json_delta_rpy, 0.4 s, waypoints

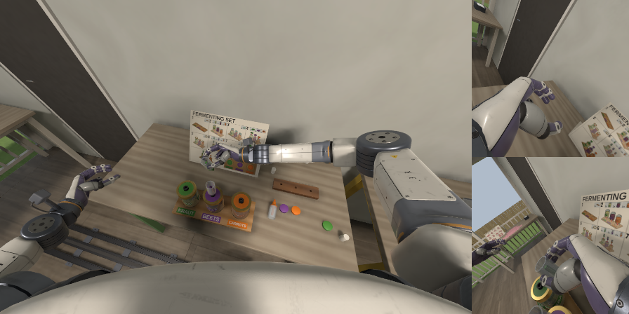R 499 112 260, -42 83 -38, 89 46 2, 29, tips 15 24 124, 24 68 125, 7 69 125, -10 43 56, -22 42 51. L 438 460 275, 75 -57 -34, -60 -80 0, 45, tips 15 -17 125, 23 -77 125, 6 -76 125, -10 -40 66, -22 -39 60. Base. Head 0 52. Camera 125 0 769, 62 0 -79, 0 -100 0

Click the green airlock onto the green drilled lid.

{"right": {"position": {"x": -43.0, "y": 88.3, "z": -10.5}, "rotation": {"roll": 13.6, "pitch": 8.4, "yaw": 5.1}, "grip": 0.15, "thumb": {"thumb_x": 3.2, "thumb_y": 31.6, "thumb_z": -11.5}, "index": {"index_x": -2.2, "index_y": -17.4, "index_z": -5.5}, "middle": {"middle_x": -1.0, "middle_y": -15.0, "middle_z": -6.0}, "ring": {"ring_x": -0.1, "ring_y": 0.3, "ring_z": -0.2}, "little": {"little_x": 0.4, "little_y": -0.3, "little_z": 0.4}}, "left": {"position": {"x": -0.4, "y": -0.3, "z": 0.2}, "thumb": {"thumb_x": 0.1, "thumb_y": 0.2, "thumb_z": 0.0}, "index": {"index_x": 0.0, "index_y": -0.1, "index_z": 0.0}, "middle": {"middle_x": 0.0, "middle_y": -0.1, "middle_z": 0.0}, "ring": {"ring_x": -0.1, "ring_y": 0.1, "ring_z": 0.6}, "little": {"little_x": 0.2, "little_y": -0.1, "little_z": 0.0}}, "base": {"forward": 0.0, "left": 0.1, "turn_left": 0.0}}
